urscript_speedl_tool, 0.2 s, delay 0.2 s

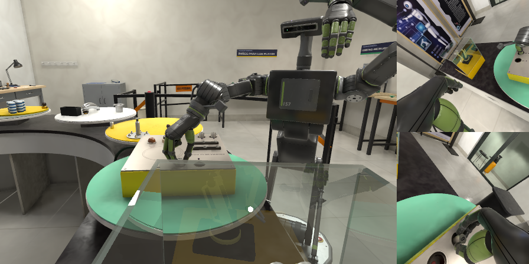R -54 268 655, 0 100 0, -90 0 -44, 14, tips 15 32 124, 24 60 124, 6 61 125, -10 43 56, -22 42 51. L 369 -39 704, 0 100 0, 47 0 88, 96, tips 15 12 123, 21 -106 124, 4 -106 125, -13 -107 122, -28 -104 102. Base. Camera 464, 0 27 96, 100 0 0

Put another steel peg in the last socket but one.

speedl(in_tool([0.000, 0.000, 0.000, 0.00, 0.00, 0.00]), a=5) # right
rq_move(220) # right
set_thumb([0.000, -0.058, 0.015]) # right
set_index([0.004, 0.023, 0.005]) # right
set_middle([0.000, 0.037, 0.015]) # right
set_ring([0.000, 0.000, 0.000]) # right
set_little([0.000, 0.000, 0.000]) # right
speedl(in_tool([0.000, 0.000, 0.000, 0.00, 0.00, 0.00]), a=5) # left
rq_move(0) # left
set_thumb([0.000, 0.000, 0.000]) # left
set_index([0.000, 0.000, 0.000]) # left
set_middle([0.000, 0.000, 0.000]) # left
set_ring([0.000, 0.000, 0.000]) # left
set_little([0.000, 0.000, 0.000]) # left
set_base([0.000, 0.000, 0.00])
